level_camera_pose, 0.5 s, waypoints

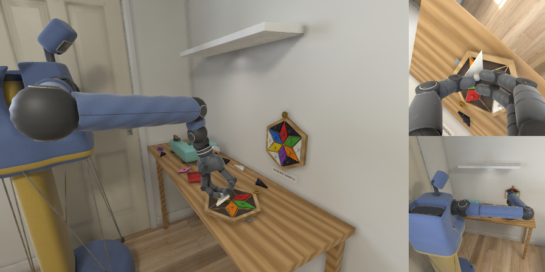R 54 447 733, 34 94 -9, -82 34 46, 3, tips 0 -15 158, 15 13 161, -15 8 159. Base. Camera 1355, -1 27 96, 100 4 0
R514612433534594491418534546003t500500500i500500500m500500500 B500500500

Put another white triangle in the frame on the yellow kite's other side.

R504622450502600500403502523000t500502499i500496498
